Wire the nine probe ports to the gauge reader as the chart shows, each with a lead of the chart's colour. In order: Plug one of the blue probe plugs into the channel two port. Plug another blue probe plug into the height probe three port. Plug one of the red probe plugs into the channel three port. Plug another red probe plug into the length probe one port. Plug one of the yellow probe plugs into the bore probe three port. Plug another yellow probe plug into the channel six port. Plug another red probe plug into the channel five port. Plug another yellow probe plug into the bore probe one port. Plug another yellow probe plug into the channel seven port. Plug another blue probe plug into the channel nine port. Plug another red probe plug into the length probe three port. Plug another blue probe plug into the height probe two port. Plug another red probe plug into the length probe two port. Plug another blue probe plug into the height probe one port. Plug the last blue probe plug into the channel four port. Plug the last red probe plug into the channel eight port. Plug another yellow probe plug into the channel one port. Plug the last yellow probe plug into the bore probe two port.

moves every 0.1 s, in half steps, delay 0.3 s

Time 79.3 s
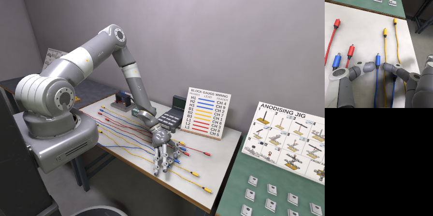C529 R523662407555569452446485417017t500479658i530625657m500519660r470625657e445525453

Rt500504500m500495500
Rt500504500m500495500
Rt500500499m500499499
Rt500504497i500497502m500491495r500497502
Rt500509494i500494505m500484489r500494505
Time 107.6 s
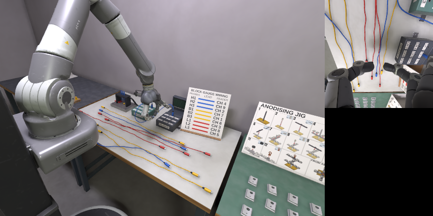C529 R493629453517599497552494585022t500476657i530625656m500521660r470622659e430482427

R530546456496500493500
R526542472
R520532486
R512516495
hold
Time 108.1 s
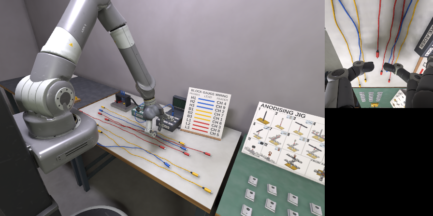C529 R501641434525596491552495585022t500476657i530625656m500521660r470622659e437486430

hold
hold
hold
hold
hold
R502516499494502490500
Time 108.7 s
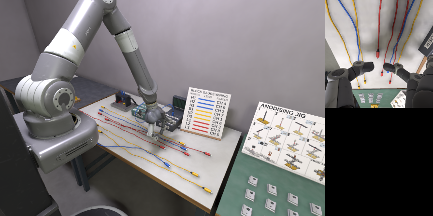C529 R503644433525596491552494585022t500476657i530625656m500521660r470622659e442489431

R505532496490502479500
R503538500488502471500
R503536497487502466500
R503534497487502466500
R503534500488502468500
R503534500488502471500
